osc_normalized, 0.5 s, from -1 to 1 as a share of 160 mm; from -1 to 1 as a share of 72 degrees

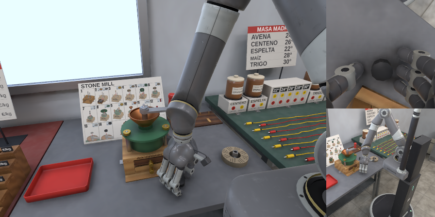R 366 206 24, -1 3 -100, -55 84 3, 53, tips 0 -41 175, 30 35 178, 0 36 178, -30 35 178. Base. Camera -80 323 533, 89 -13 -44, -16 -99 -3

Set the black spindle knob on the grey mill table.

[0.007, 0.001, 0.114, 0.001, 0.001, -0.007, 0.29, 0.000, 0.042, 0.004, 0.000, -0.011, -0.002, 0.000, -0.017, -0.001, 0.000, -0.017, 0.000, 0.000, 0.000, 0.000]
